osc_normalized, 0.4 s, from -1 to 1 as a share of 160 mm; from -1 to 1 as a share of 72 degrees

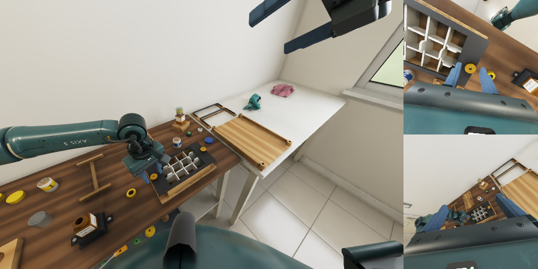R 402 -177 479, 69 50 -52, 32 -86 -40, 110. L 395 134 82, 0 0 -100, -68 73 0, 42. Base. Camera 113 -9 500, 75 -8 -66, -11 -99 0

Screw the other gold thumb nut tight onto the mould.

[0.000, 0.000, 0.000, 0.000, 0.000, 0.000, -1.00, -0.001, 0.002, -0.038, 0.000, 0.000, 0.000, 0.96, 0.000, 0.000, 0.000]
